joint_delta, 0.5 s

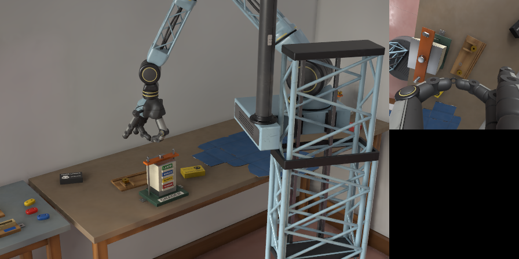R joints -50 40 14 116 -20 26 38, 341 517 195, 1 2 -100, 75 66 1, 7, tips 0 -18 158, 30 108 170, 0 13 160, -30 106 172. Torso joints 628. Base. Camera -1707 788 1078, 90 -20 -38, -21 -98 0

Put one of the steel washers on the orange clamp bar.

R483387492619555491619493t500503499i500505497m500495498r500506496 B500500500
